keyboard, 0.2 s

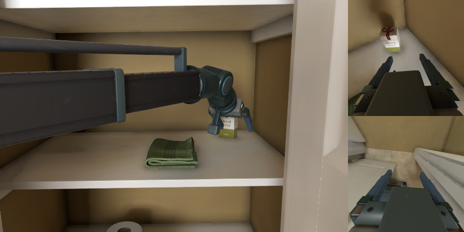R 362 281 -299, 0 100 0, 0 0 -100, 80. L 179 187 816, 36 60 71, 89 0 -46, 76. Camera 1065, 0 18 98, 100 1 0

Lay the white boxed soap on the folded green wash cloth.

L> a4 w3 e1
